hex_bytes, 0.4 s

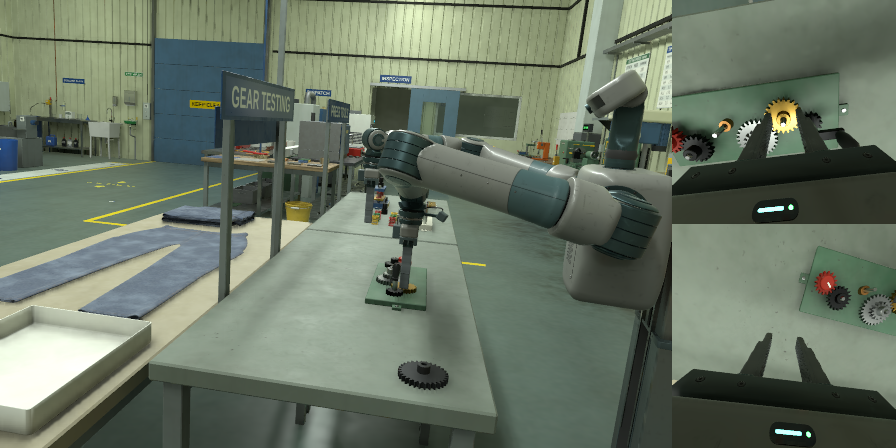R 130 315 1722, 0 100 0, -7 0 -100, 44. L 222 430 1408, 0 100 0, -17 0 -99, 44. Base. Camera 471, 1 20 98, 100 -7 0

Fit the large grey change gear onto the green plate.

800800800800800800A747FE803727800800800A83800800800
